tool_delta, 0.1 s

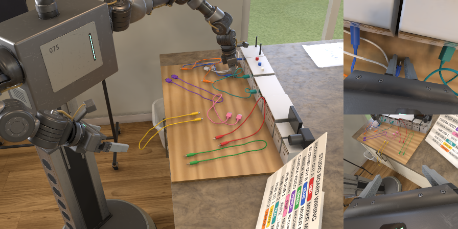R -210 671 763, 51 66 55, 74 0 -68, 110. L 259 1002 1590, 23 97 1, 4 0 -100, 20. Base. Camera 1028, -4 62 79, 100 6 0

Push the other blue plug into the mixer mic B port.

R500499500 L486500497500500500501 B500500500
